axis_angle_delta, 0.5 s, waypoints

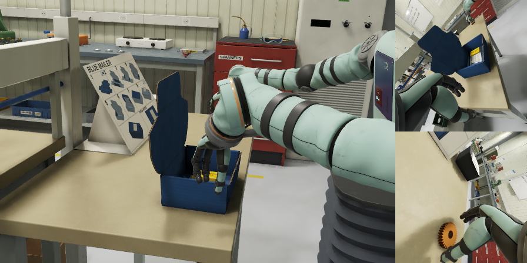R 556 -685 832, -14 -31 -94, 91 -42 0, 75, tips 13 -4 105, 18 83 106, 4 83 105. L 430 269 942, 1 0 -100, -64 77 0, 40, tips 12 -13 105, 18 -66 105, 3 -66 105. Base. Camera 317 976 1255, 19 -94 -29, -98 -21 4

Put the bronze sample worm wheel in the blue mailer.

right position: -0.3 -0.1 -1.4; rotation: 0.00 0.00 1.00 24.2; thumb: 0.0 0.0 0.0; middle: 0.0 0.0 0.0
left position: 0.0 0.0 0.0; gripper: 4.0; thumb: 0.0 0.0 0.0; index: 0.0 0.1 0.1; middle: 0.0 0.0 0.0
base: 0.0 0.0 0.0
